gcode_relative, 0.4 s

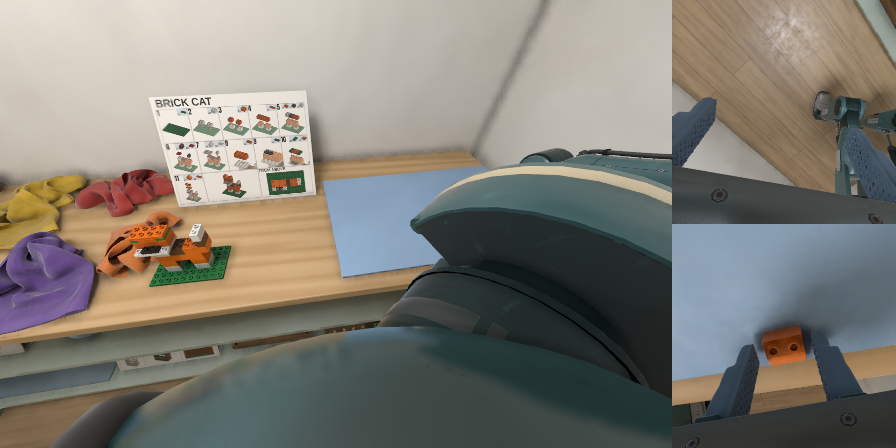R 78 -573 33, -1 0 -100, -54 -84 1, 46. L 336 469 225, 0 0 -100, 0 -100 0, 110. Base. Head -44 46. Camera 87 -56 464, 50 -48 -72, -69 -72 0

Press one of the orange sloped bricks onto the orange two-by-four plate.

T1 G91 G1 X0.1 Y-0.2 Z-6.8
